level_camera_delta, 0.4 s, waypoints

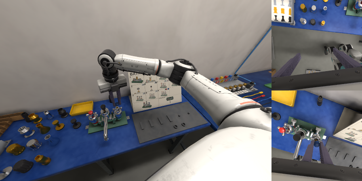R -110 394 356, 1 100 0, 90 0 43, 22. L -436 260 -47, 0 100 0, 87 0 50, 128. Base. Head -30 40. Camera 571, 0 64 77, 100 0 0

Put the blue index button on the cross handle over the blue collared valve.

R496518500500500501478 L500500500 E501500
